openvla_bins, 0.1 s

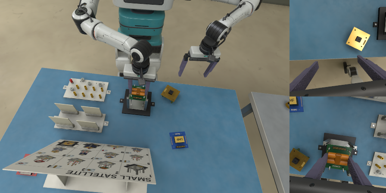R -31 -26 753, -8 50 86, -99 -11 -3, 63. L 255 -120 812, -8 51 86, -100 -2 -8, 128. Base. Camera 1603, 8 -51 -86

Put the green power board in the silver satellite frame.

128 130 131 128 128 128 106 128 128 128 128 128 128 255 128 128 128
